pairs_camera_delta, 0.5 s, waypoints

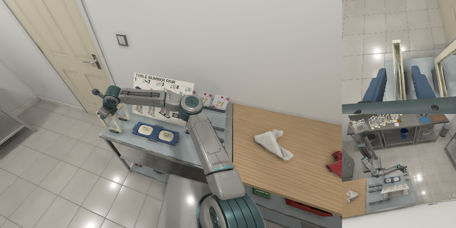R -387 3 740, -56 40 72, 30 -71 63, 39. Base. Camera 746, 0 -66 -75

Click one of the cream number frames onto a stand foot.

position x=-1 y=+1 z=+2 rotation rx=+0.1 ry=+0.0 rz=+0.1 grip=-33 | base forward=+0 left=+0 turn_left=+0.0
